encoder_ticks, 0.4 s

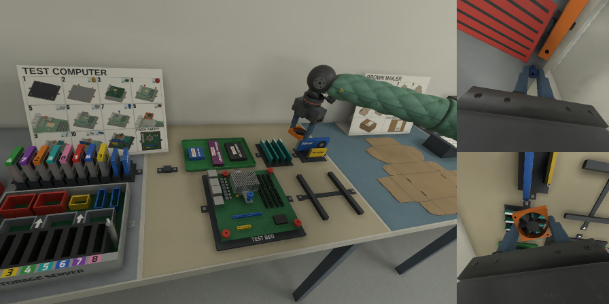R joints 91 48 -89 99 -90 91 -59, 812 -249 934, 0 0 -100, -94 -35 0, 59. L joints 99 64 -117 54 105 -76 3, 814 856 834, 0 0 -100, -27 96 0, 18. Torso joints 586. Base. Camera 208 247 1380, 72 -27 -64, -23 -96 14
3078,2591,1033,3176,1027,3082,1375,59,3171,2778,714,2668,3241,1183,2082,18,586,0,0,2048

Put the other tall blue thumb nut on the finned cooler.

3078,2592,1033,3176,1026,3081,1375,53,3223,2786,710,2681,3228,1138,2089,14,586,0,0,2048
